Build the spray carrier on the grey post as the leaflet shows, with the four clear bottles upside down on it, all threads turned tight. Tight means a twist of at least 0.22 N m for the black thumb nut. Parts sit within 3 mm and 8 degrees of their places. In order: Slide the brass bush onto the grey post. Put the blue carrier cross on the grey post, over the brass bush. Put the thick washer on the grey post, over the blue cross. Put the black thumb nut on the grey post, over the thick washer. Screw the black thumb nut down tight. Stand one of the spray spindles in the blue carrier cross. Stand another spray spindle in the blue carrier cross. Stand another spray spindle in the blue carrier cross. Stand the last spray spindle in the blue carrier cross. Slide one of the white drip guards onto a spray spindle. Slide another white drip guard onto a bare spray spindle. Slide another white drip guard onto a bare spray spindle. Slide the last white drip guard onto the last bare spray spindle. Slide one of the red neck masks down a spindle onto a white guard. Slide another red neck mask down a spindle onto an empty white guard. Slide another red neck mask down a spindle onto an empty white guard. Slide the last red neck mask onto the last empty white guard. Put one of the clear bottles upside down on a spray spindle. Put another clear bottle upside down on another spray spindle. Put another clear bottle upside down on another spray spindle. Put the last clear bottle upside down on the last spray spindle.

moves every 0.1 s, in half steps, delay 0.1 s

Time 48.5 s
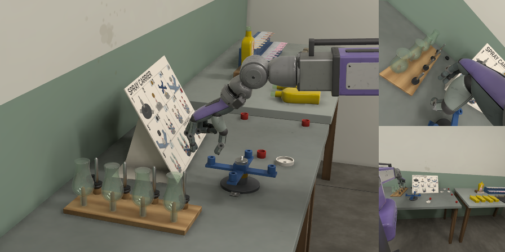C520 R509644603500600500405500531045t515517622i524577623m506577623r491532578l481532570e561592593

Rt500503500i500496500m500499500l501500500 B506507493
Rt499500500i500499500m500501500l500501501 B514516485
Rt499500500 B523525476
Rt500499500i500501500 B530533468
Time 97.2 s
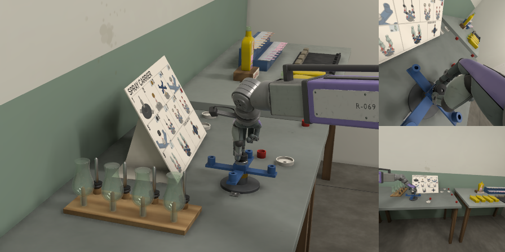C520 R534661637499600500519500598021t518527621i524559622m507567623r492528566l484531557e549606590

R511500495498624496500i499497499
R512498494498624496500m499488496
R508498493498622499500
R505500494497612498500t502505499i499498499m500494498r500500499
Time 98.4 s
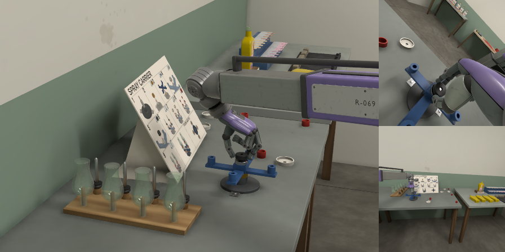C520 R536661636501600501600499490031t515522621i526565623m507571623r492528566l483531556e524608616

R501500498499498502500t500500501i498511499m500502500r499502507l499501507
R500500500499488502500i499503500
R500498500500474500500i499499501r500501503l500501502
R499498502500464500500t500501500r500501503l500501503
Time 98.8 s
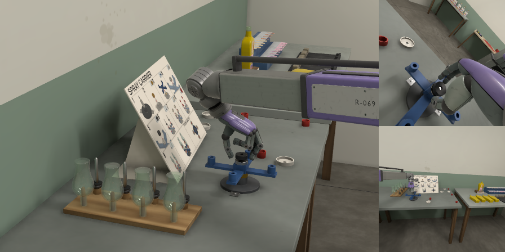C520 R535662636500600500600500495042t515519622i524577622m506576623r491530574l482531565e524608615

R500498500500456500500r500501503
R500500500500430500500r500501503l500501505
R498498499500402500500
R498498499500384500500l500500502
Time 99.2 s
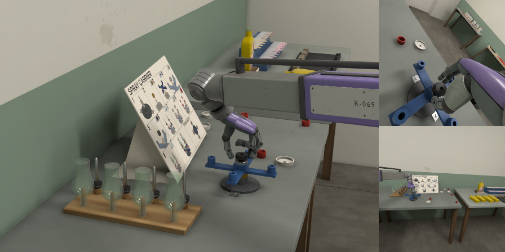C520 R535662637500600500597500524040t515520622i523575623m506576623r491531577l482532568e526607609

R498498499500378500500t500501500i500499500m500499500l500500501
R500498497502378501500t500505500i500495500m500495500l500500501
R500498497500378503500
R501496498500390503500t500505500i500495500m500495500
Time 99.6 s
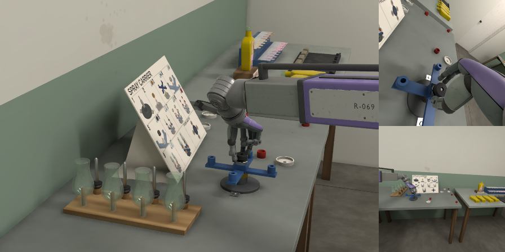C520 R535662637501600499552500585038t515521622i523574623m506574623r491531578l482532570e540607594

R501496498502410501500t500504500i500495500m500495500
R502498501503444502500t500499500i500495500m500495500
Ri500495500m500495500
R502500501500494503500i500495500m499500500
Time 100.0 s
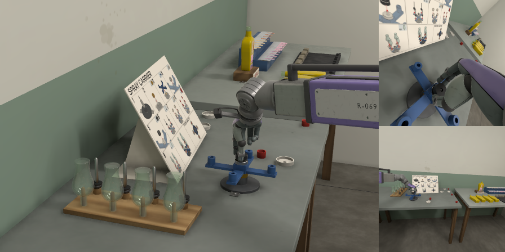C520 R534661636501600500494500600029t516524623i523567623m506568623r491531579l482532570e555606590

Ri500495499m500501500
R501498498i500495499
Ri500498500
Rt500513497i499496499m500494498r500499498l501500499
R501498498500510500500t501521494i499492498m499490497r500499496l501499496
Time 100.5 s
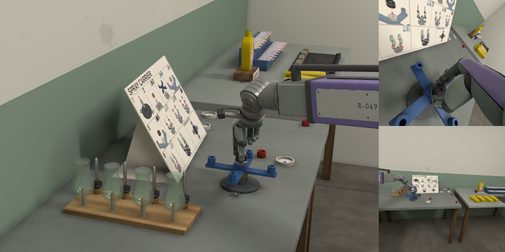C520 R534661637500600500492500600028t516522622i524563623m506568623r491531579l482532570e556606590

R500500500500530500500i499491498l502499496
R502498501500550500500t502522493i498489497m499490496r500499496l502499496
R502498501500560500500t504525491i498488497m500487495r500499496l502500496
R504500501500562500500t507529489i497487496m500484494r500499496l501499496
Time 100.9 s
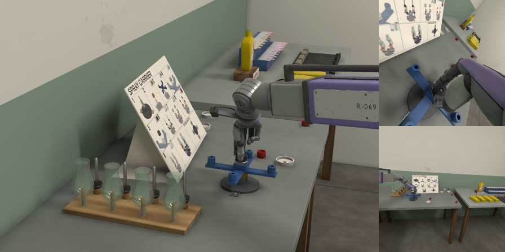C520 R534661637500600500513500599024t511525622i524560622m506567623r492530575l483531565e552606590

R506498499498562499500t510532486i497486495m499482492r500499496l501499496
R507498500498562499500t514536484i497485495m498479491r500499496l500499496
R508498499498562499500t517537482m497477489r500499496
R511498495500554497500t515537482i497484494m497473488r500499496l500500498
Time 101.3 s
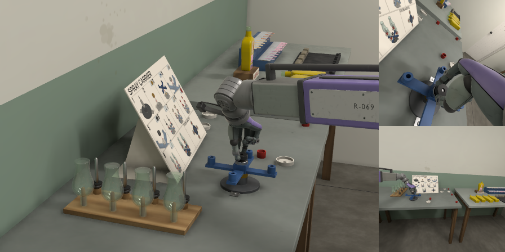C520 R533661637500600500550500586019t513529621i523557622m509569623r492529570l484530560e542607592

R512498494500532497500t508534484r500499496l500501498
hold
Rt498529485i497485494m503474490r500500496l500501499
Rt495522488
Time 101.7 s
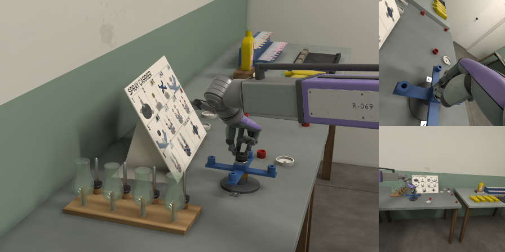C520 R534662638501600501565499576000t526546616i523554621m501563622r492528567l483531557e536607596

Rt496517491
R502498487497500500500t495509496i493490496m506485493r500500501l500500502
R502498487497496500500t491490504i495505501m506498498r500500503l500500508
Rt489475506i496518502m504511500r500502509l499501512
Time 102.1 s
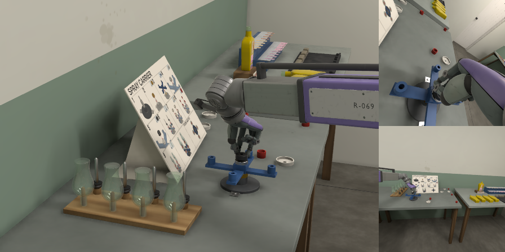C520 R535661638501600500565499576000t528548615i528555621m502562623r492528566l483531557e537607596

R499500487499494502500t488470507i498519502m501513500l499500507
R500500490499478502500t486464508i499518501m502513500
R503504490498454499500t484462507i499508500m502507500r499501503l500501502
R503506490498424499500t479461506m501501500r499501504l500501505
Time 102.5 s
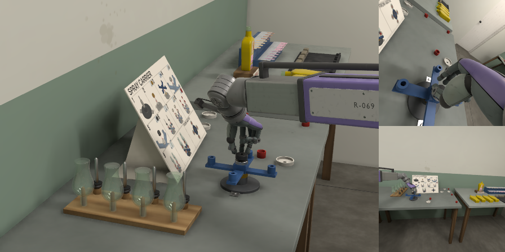C520 R534661638500600500558500582025t527535618i524575623m506576623r492530575l482531566e538606595

R502502494500400500500t486481500i500499500
R500498497499388502500t499505500l500501502
R500498497499386502500t505513500l500501501
R498496499500388503500t506513500r500500499
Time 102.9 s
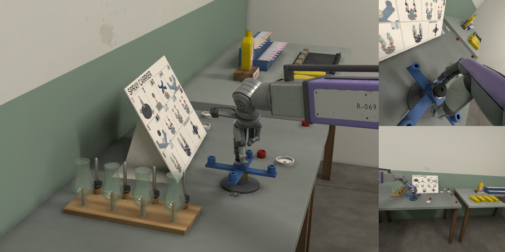C520 R534662636501600499498501600051t510509622i524575623m506575623r491531579l482532570e552607590

R501496498500390503500
R501496498500390503500t502503500
R501498498500388503500t501502500
R500498500500386503500
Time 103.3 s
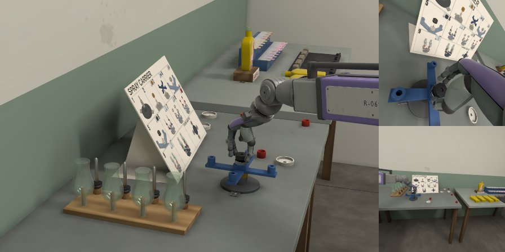C520 R534662636502600499432502574041t515519622i524575623m506575623r491531578l482533570e567606596

R502498501500384503500t500501500i500498500m500499500
R502496501499384504500t500503500i500494500m500495500
R500496500498386503500t500505500i500494500
R500496500498398503500t500505500i500494500m500495500
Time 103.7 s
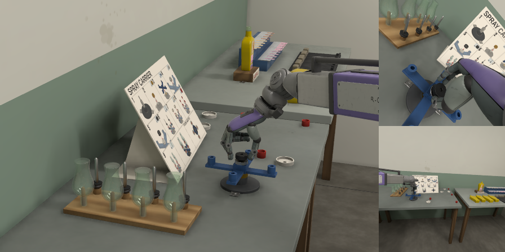C520 R534662635501600500400501508036t515521622i524571623m506573623r491531578l482533570e573607612

R500496500499412502500t500500499i500494500m500495500
R500496500499444502500i500494500m500495500
R500498500499472502500t499500499i500493499m500495500
Rt499501500i500494499m500495500
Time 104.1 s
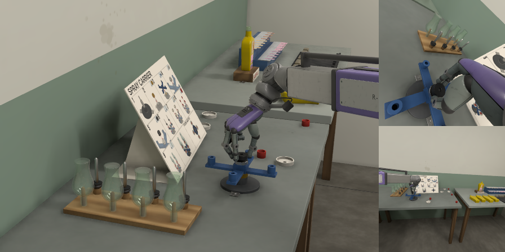C520 R535661635500600500409500459030t516520622i524564623m506566623r491531578l482533570e569607628

Rt499501500i500499500m500495500
Rm500495500
R500498500500510500500t499505499i499499500m500499499
R500498500500536500500t500510498i499496499m500497498r500499497l501499498
R500500500501568498500t500511498i499495499r500499496l502499496
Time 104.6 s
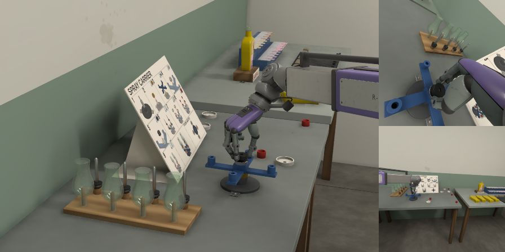C520 R534661635500600500408500460028t516520622i524563623m506563624r491531578l482533570e569607628

R500498500501596498500t501511498i499495499m500495498
R499498502503610500500i499495499m500494498r500499496l502499496
R500498503502618501500m500493498r500499496l501499496
R500498503502618501500t505511498i499494499m499491497r500499496
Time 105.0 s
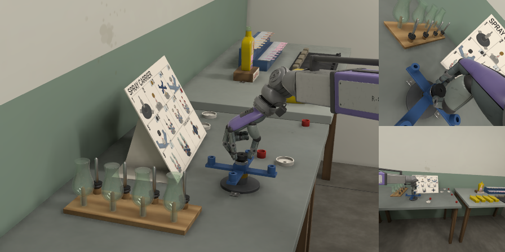C520 R534662635501600499401502514027t513522622i524562623m507565623r491530575l483531566e572607614

R500498500503614500500t508512497i499493498r500499496l501499496
R498498499503610500500t511513497m499492497r500499496l501500496
R500498500503610500500t507513497m499491496r500499496
R503498502503610500500i499496499m499490496r500499496l500500498
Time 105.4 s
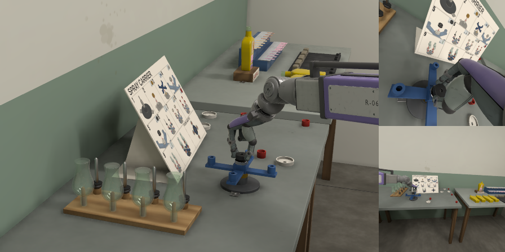C520 R534662636501600499437501578025t514523622i524560622m506565624r491529571l484530561e567606597

R506498502501614498500t501509498r500500496l500500498
R508498503501618498500m500486495r500500496
R506498502501622498500m500487495l500501499
R507498500502622497500m499489496r500500497
